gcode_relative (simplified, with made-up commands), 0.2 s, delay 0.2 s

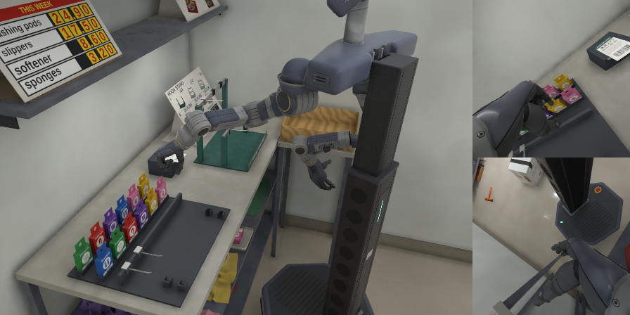R 147 -229 -22, -10 -90 -43, -49 42 -76, 96, tips 15 -12 123, 21 106 124, 4 106 125, -13 107 122, -28 104 102. L 420 449 193, 0 0 -100, -91 -42 0, 17, tips 15 -24 124, 15 -69 125, 6 -43 74, -10 -40 66, -22 -39 59. Base. Camera -536 1167 944, 58 -64 -51, -74 -68 1

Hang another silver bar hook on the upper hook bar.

T1 G91 G1 X0.0 Y0.3 Z0.1
T2 G91 G1 X-20.3 Y37.1 Z-18.7 A0.0 B0.0 C0.0 S17.2
